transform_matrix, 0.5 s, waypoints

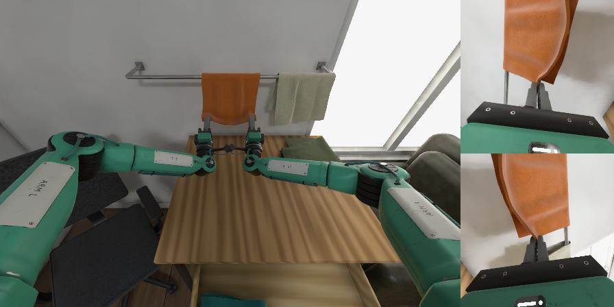R 811 -92 1050, 91 0 42, -42 -2 91, 3. L 810 98 1046, 92 -1 40, 40 0 -92, 4. Base. Head 0 41. Camera 141 0 1450, 75 0 -66, 0 -100 0
right matrix: -0.007 -0.420 0.908 0.811 1.000 -0.015 0.001 -0.092 0.014 0.907 0.420 1.050; gripper: 0.003
left matrix: -0.008 0.400 0.917 0.810 -1.000 -0.002 -0.008 0.098 -0.001 -0.917 0.400 1.046; gripper: 0.004
base: 0.000 0.000 0.000
head: -0.001 0.721

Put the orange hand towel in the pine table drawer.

right matrix: -0.010 -0.288 0.958 0.772 1.000 -0.018 0.005 -0.094 0.016 0.957 0.288 1.092; gripper: 0.000
left matrix: -0.008 0.270 0.963 0.771 -1.000 -0.001 -0.007 0.098 -0.001 -0.963 0.270 1.087; gripper: 0.005
